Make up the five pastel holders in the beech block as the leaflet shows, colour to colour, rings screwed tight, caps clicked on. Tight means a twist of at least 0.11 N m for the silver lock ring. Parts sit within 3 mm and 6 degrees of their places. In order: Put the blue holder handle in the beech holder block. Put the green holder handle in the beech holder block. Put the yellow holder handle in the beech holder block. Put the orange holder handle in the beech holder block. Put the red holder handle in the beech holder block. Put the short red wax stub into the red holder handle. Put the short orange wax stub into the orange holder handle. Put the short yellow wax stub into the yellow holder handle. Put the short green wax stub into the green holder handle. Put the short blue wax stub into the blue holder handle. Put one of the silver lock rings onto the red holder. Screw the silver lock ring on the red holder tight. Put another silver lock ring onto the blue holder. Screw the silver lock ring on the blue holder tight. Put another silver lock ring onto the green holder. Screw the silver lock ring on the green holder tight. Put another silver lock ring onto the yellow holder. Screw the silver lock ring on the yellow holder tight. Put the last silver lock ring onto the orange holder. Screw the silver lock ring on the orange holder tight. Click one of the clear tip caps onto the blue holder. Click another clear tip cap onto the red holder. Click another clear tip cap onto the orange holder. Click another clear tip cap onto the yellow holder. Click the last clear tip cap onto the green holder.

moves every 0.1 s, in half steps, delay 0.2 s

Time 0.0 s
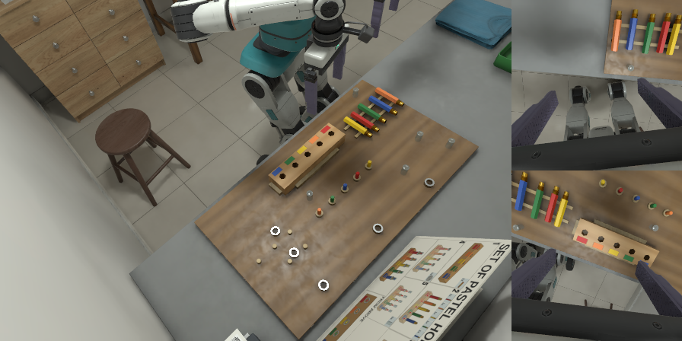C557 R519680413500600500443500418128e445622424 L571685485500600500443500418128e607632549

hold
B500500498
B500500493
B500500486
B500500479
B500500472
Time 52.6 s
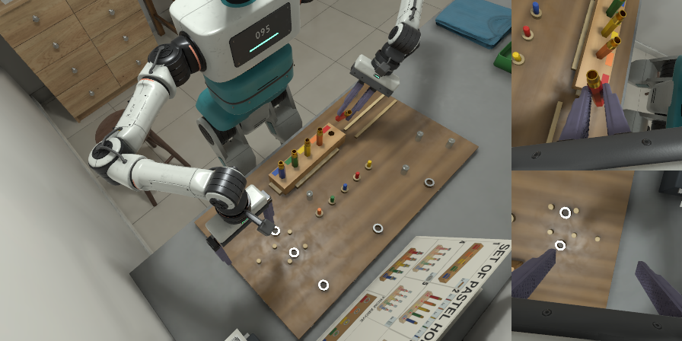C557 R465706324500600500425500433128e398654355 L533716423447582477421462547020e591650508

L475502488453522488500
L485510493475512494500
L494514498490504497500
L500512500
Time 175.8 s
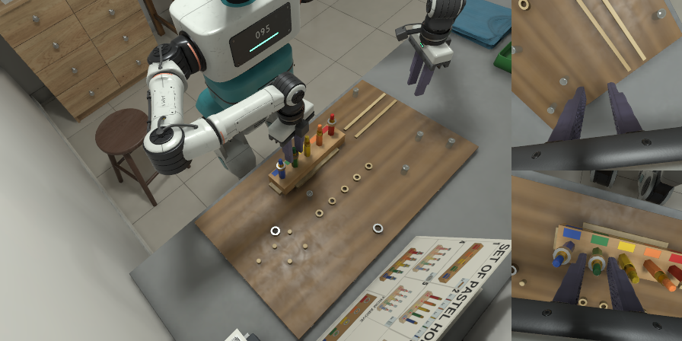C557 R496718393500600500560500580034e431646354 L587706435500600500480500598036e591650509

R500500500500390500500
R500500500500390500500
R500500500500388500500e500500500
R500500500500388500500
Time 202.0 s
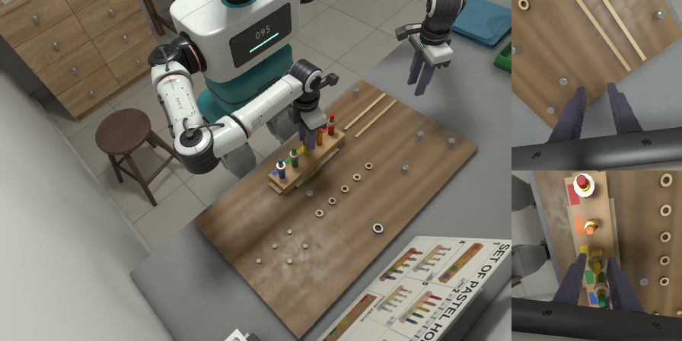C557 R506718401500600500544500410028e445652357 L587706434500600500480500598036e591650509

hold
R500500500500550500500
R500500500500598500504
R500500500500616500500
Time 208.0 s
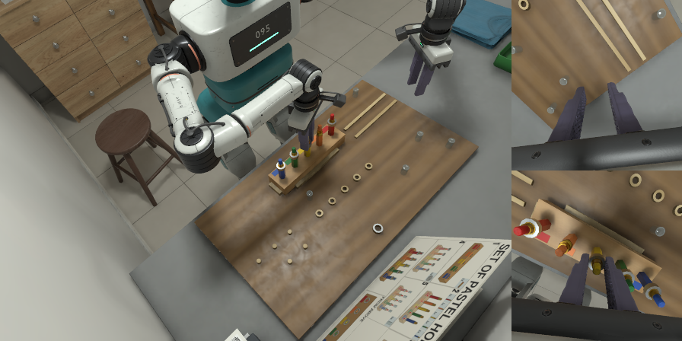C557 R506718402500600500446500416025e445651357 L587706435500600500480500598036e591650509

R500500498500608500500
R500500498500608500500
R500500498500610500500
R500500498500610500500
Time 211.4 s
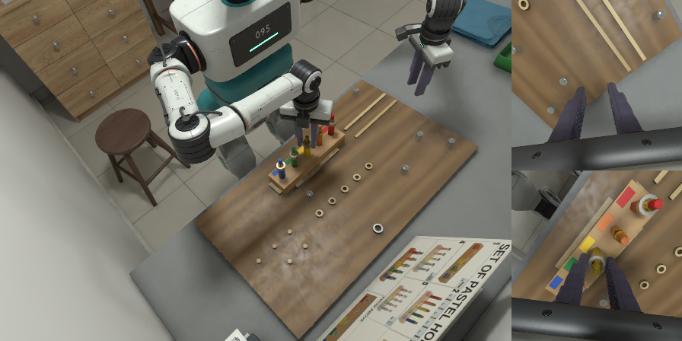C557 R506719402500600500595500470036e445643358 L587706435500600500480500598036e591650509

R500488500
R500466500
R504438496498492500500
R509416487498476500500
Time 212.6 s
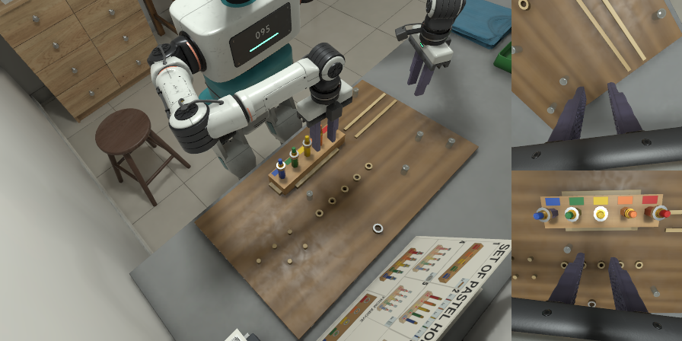C557 R518702385501600493573504568039e449639360 L587706435500600500480500598036e591650509

R540538447491402507500
R540540447491402509500
R542540447491400509500
R542540447489400511500
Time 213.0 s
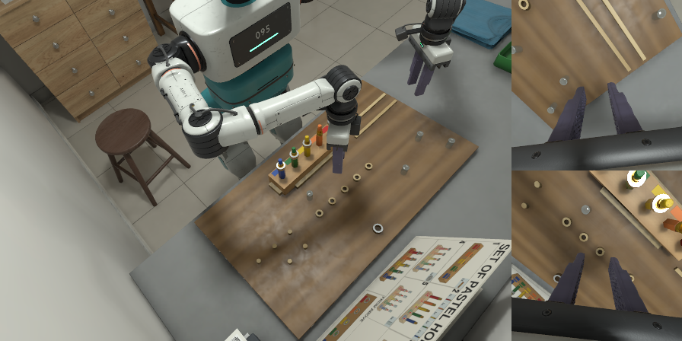C557 R526710374502599488516511598039e452644361 L587706434500600500480500598036e591650509

R542538448489402511500
R540538447489402513500
R542538447489402515500
R542540447487402517500
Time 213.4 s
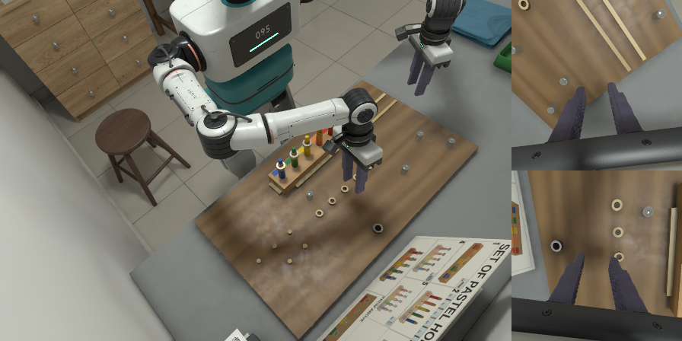C557 R536719361503598483437515576039e459650364 L587706435500600500480500598036e591650509

R542542447487404517500
R540542447489406517500
R534540453489418515500
R527536464491438511500
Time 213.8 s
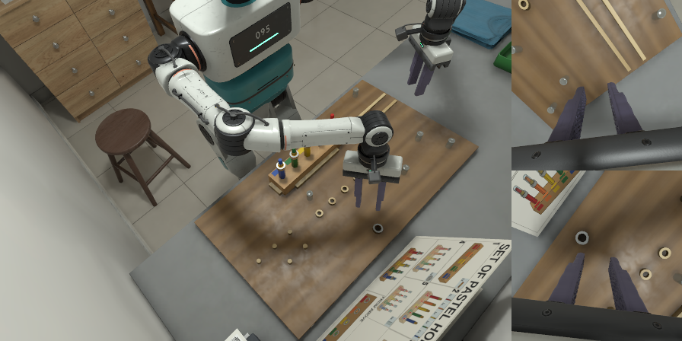C557 R544727351504598478403509522039e465653367 L587706435500600500480500598036e591650509

R518526474493460509500
R511518485496480504500
R506510494498492500500
R502504498
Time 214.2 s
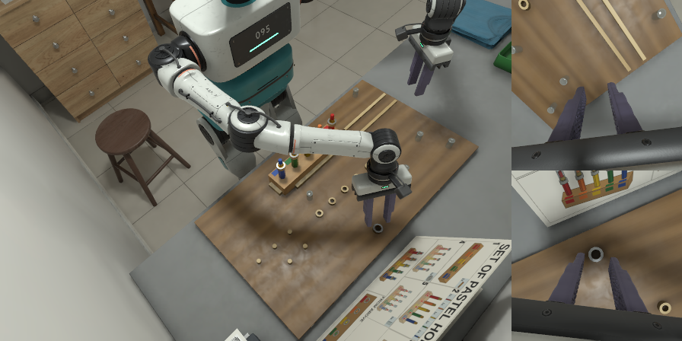C557 R548734344505597475402500481039e471658373 L587706434500600500480500598036e591650509

hold
hold
R500516496
R501530492
R501530492
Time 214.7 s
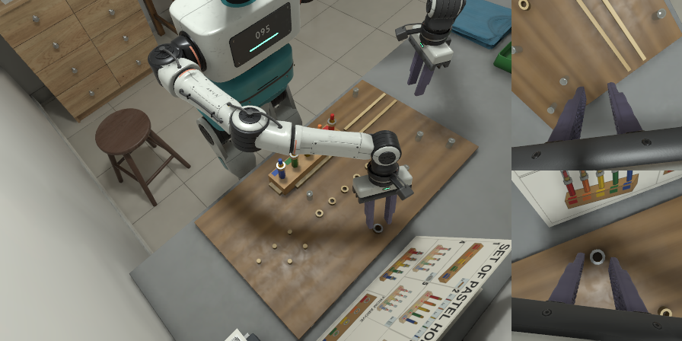C557 R549735343506597475402500479039e472659373 L587706435500600500480500598036e591650509

R502518494500500500479
R500510496
hold
hold
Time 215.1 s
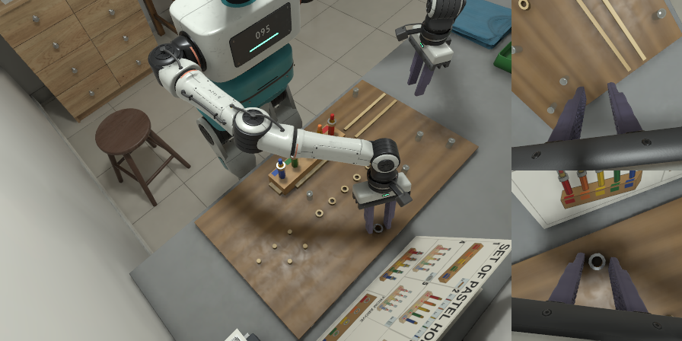C557 R549740342505597475402500480039e473663375 L587706435500600500480500598036e591650509

hold
hold
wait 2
R497478508500496502500
R492454521500488504500
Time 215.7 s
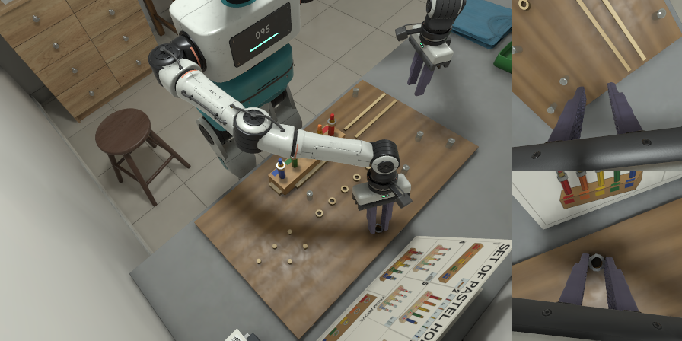C557 R549741341505597475402500480025e473663375 L587706435500600500480500598036e591650509

R478438550503466508500
R462434581507446513500
R452436602509434517500
R449442612510426519500
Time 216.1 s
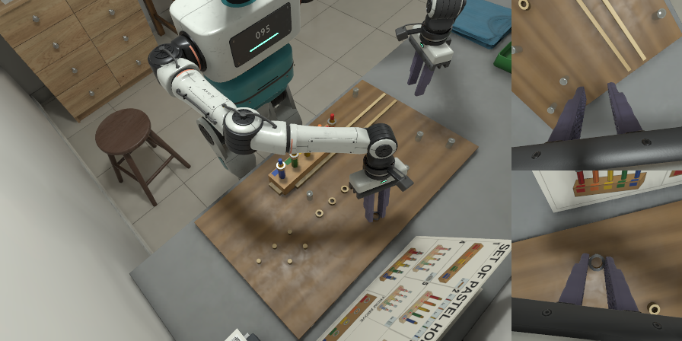C557 R546731349506597477408497462025e469657370 L587706434500600500480500598036e591650509

R447448617510422519500
R447450617511422517500
R447450617511422515500e484466495
R447450619511420513500
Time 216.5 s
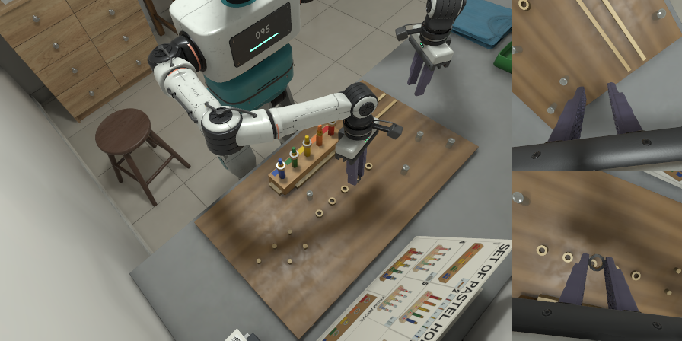C557 R535718373504599485443490418025e460648364 L587706435500600500480500598036e591650509

R449450618513422511500
R451456610513426509500
R459470590510438505500
R471486566508454503500
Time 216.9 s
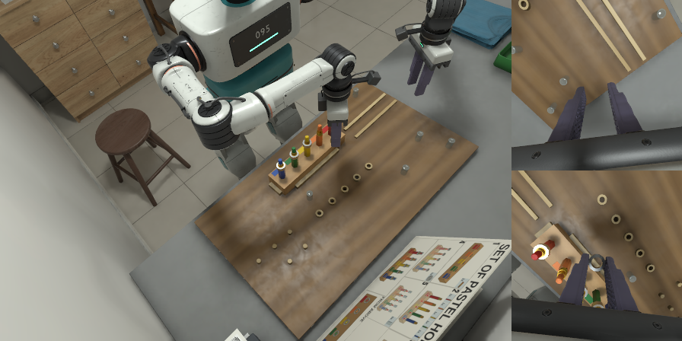C557 R522706401502600496505496400025e457641364 L587706435500600500480500598036e591650509

R483498541504472504500
R492506521502488502500
R497508508502496502500
R500508502
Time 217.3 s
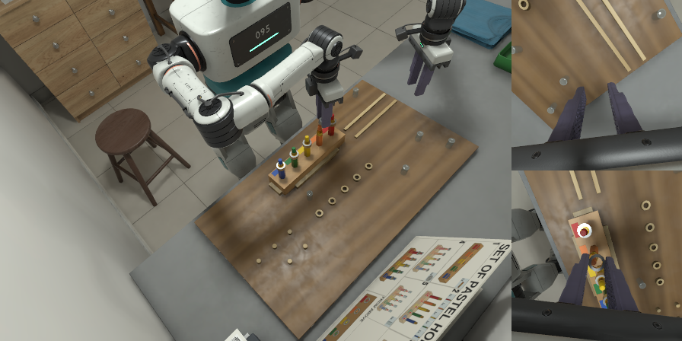C557 R518705411501600499528499404025e458641365 L587706435500600500480500598036e591650509

hold
R500504500
hold
hold
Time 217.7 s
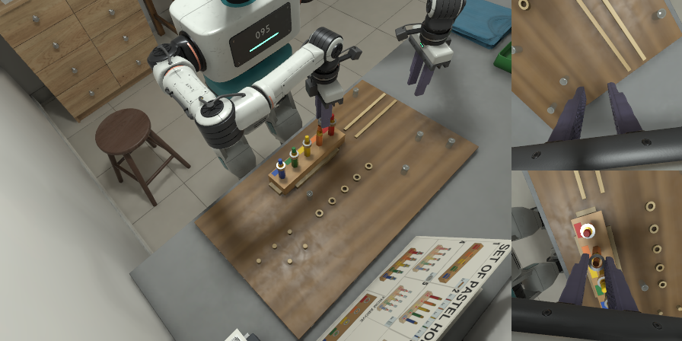C557 R518706412500600500529500404025e459642365 L587706434500600500480500598036e591650509

hold
R500500498502500496500
R496502498501500492500
R494504498503500490500
R494504496503500490500
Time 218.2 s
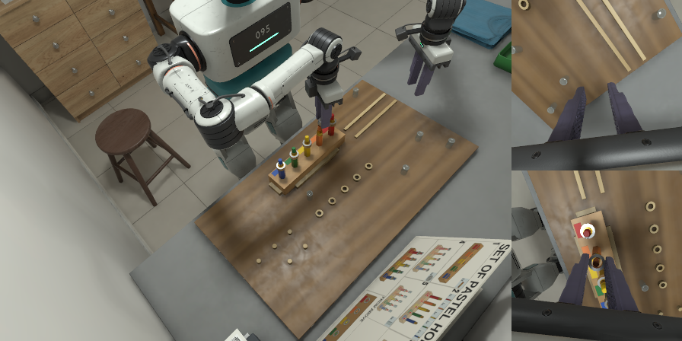C557 R518706411503600501529500404025e457642363 L587706435500600500480500598036e591650509

R494504496503500490500
R494506498503500492500
R496508500
R500510500
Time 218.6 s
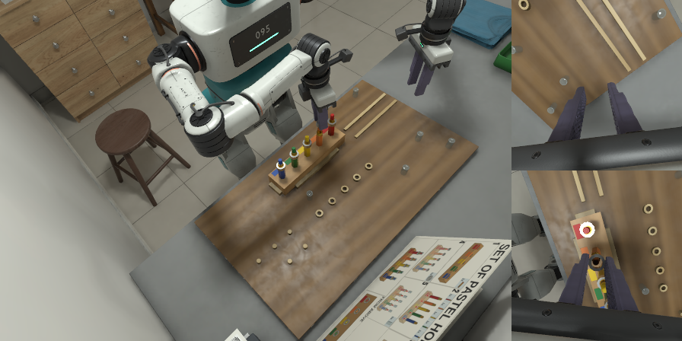C557 R517707411510599502529499404025e452644361 L587706434500600500480500598036e591650509

R500512500500500502500
R500512500
R500512500
R500512500498500502500
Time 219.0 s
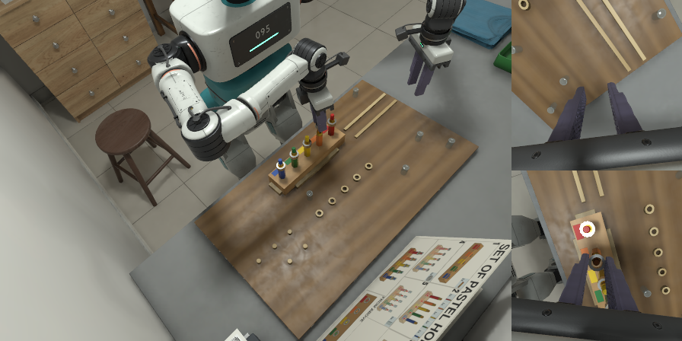C557 R516710411511599504529500404025e451646360 L587706435500600500480500598036e591650509

R500510500
R500510500
R500512500
R502512502
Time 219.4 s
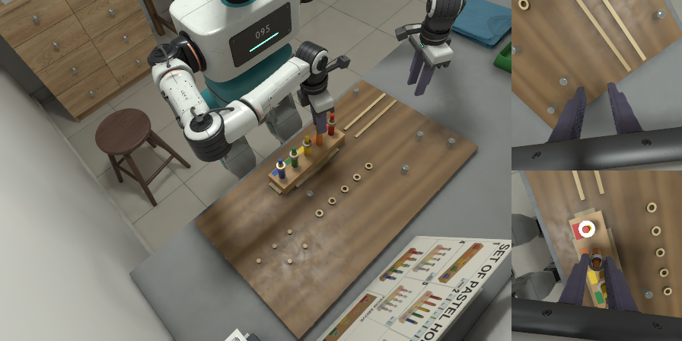C557 R516712411510600503529500404025e452646360 L587706435500600500480500598036e591650509

R502510502
R502510500
R500510500502500498500
R498508500503500490500
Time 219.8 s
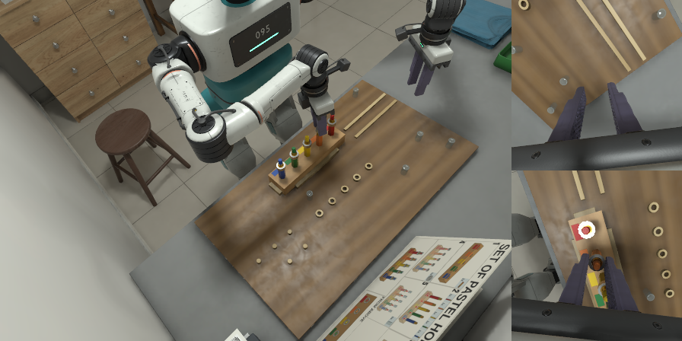C557 R516714411510600503529500404025e453648360 L587706435500600500480500598036e591650509

R498506500505500484500
R498504498506500479500
R498504498507500481500
R500506500
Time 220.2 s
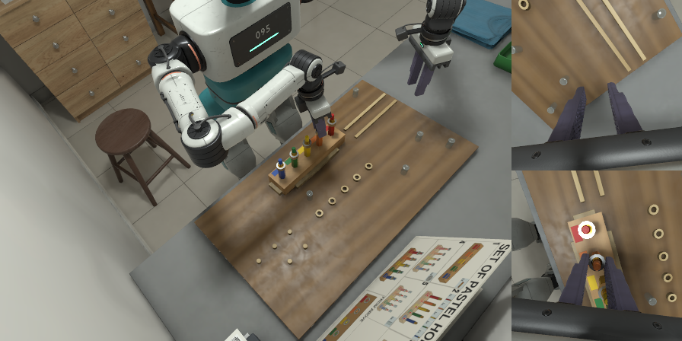C557 R516716411518598505529500404025e446651357 L587706434500600500480500598036e591650509

R500506500
R500504500
hold
hold
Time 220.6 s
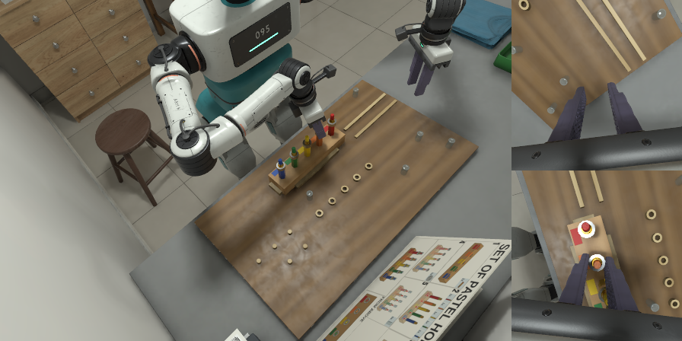C557 R516717411525597507529500404025e443652356 L587706435500600500480500598036e591650509

R500504500500544500500
R500504500500590500500e533480513
R500504500500608502500
R500504498500612502500
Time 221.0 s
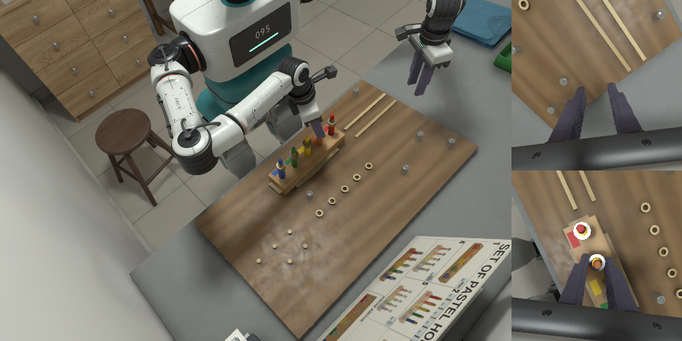C557 R516717411526597502507500400025e444652356 L587706434500600500480500598036e591650509

R500504498500616502500
R498504498500618500500
R498504498500618500500
R498504498500620500500
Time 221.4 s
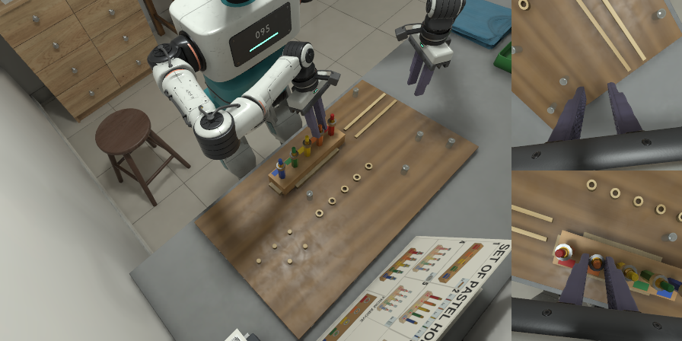C557 R516717411516597480422500437025e460648364 L587706435500600500480500598036e591650509

R498504498500620500500
R498504498500618500500e532482530
R498504498500618500500
R498504498500620500500e515494515
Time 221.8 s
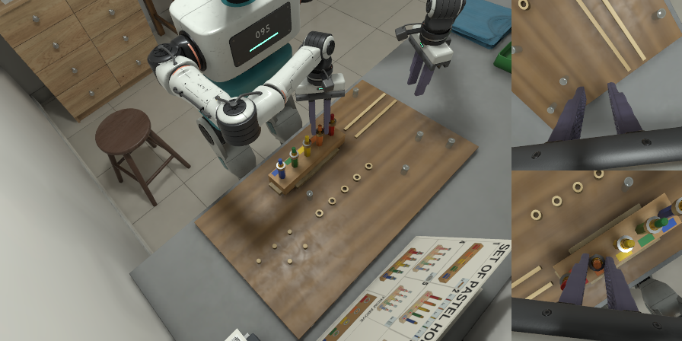C557 R516717410497597475401500510025e468648370 L587706435500600500480500598036e591650509

R498504500500620500500
R498504500500618500500
R498504500500618500500
R498504500500618500500
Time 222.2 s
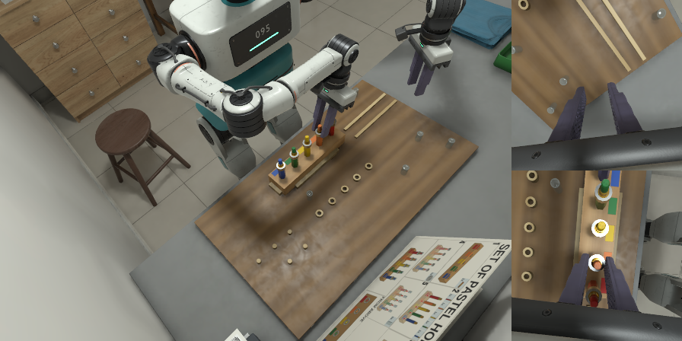C557 R516717411478597487446499584025e471646373 L587706435500600500480500598036e591650509

R498504500498618500500
R498504500500620500500
R498504500500620502500
R500504500500618502500
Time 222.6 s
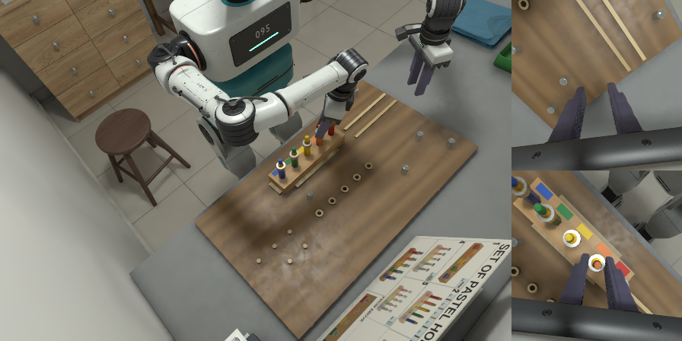C557 R516717411476597508532500595025e467648369 L587706435500600500480500598036e591650509

R500504500500602502500
R498504500500582502510
R500504500500550502509
R500504500500520500500
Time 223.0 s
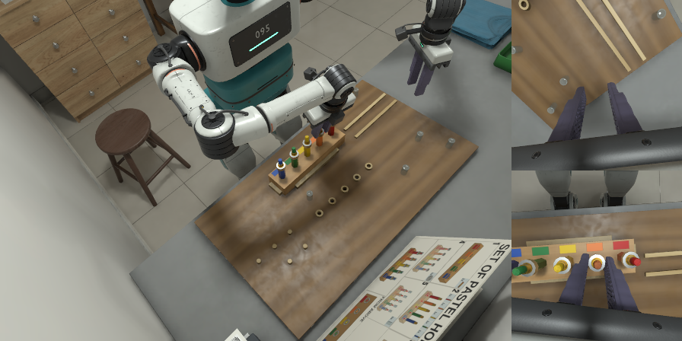C557 R516717411490597523591499542025e457648362 L587706435500600500480500598036e591650509

hold
hold
hold
R500498500500498500500
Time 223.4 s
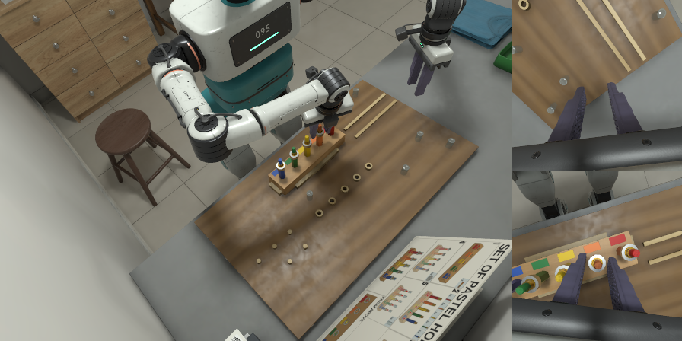C557 R516718411493597525596499528034e453648361 L587706435500600500480500598036e591650509

R498498500498464502500
R498500498498416504500
R500500500498390506500
R500500500501384508500
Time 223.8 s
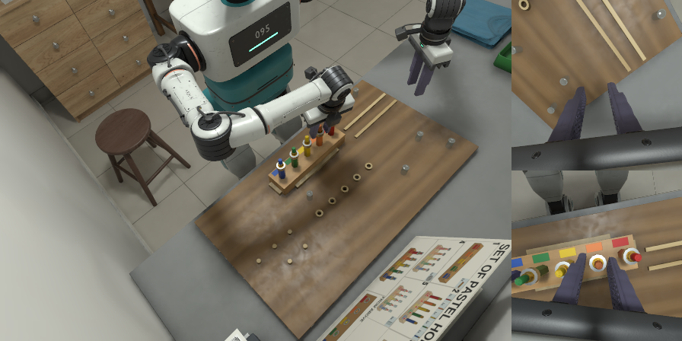C557 R515717411488597522589501546034e455648362 L587706434500600500480500598036e591650509

R498500500503382508500 L500500500
R500500498503382508500e548486544
R500500498505382508500e537468541
R500498500505382508500e529466536
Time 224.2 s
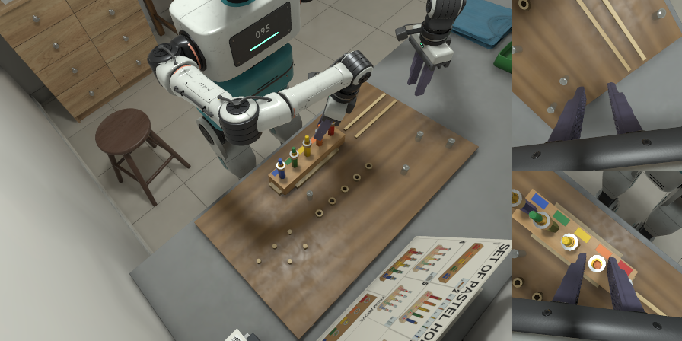C557 R515717411470595504520503598034e469649371 L587706434500600500480500598036e591650509

R500498500507382507500e518462529
R500500498509384509500
R502500498511384511500
R502500500511384511500
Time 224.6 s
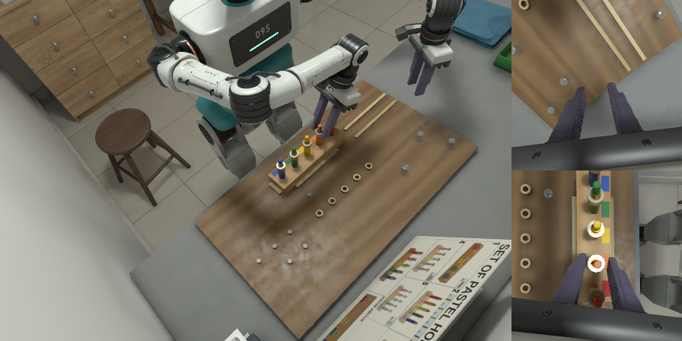C557 R515717410473594477428496570034e476641379 L587706435500600500480500598036e591650509

R502500500513384511500
R500500500513384513500
R500502500515384513500
R500502500517384515500
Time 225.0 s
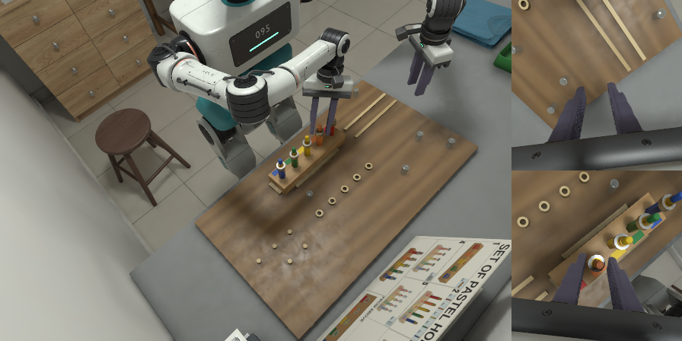C557 R516717410488594469401486499034e474640378 L587706435500600500480500598036e591650509

R500502500517386515500e459504463
R502502502517386515500
R500500502519386515500
R500502502521388516500
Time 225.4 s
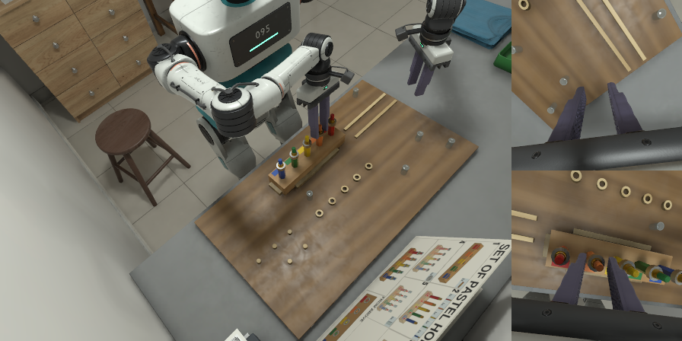C557 R516718410503597477440483422034e467641370 L587706434500600500480500598036e591650509

R500502500519396515500e472534476
R500502500517404515484
R498500500513432511500
R500500500506470506500
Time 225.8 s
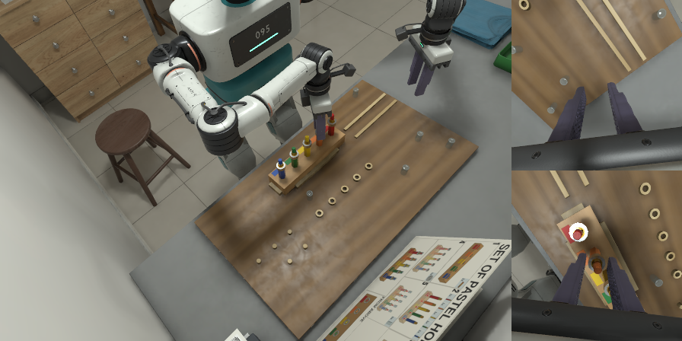C557 R516718411503600495517495402034e458646364 L587706434500600500480500598036e591650509

hold
hold
hold
hold
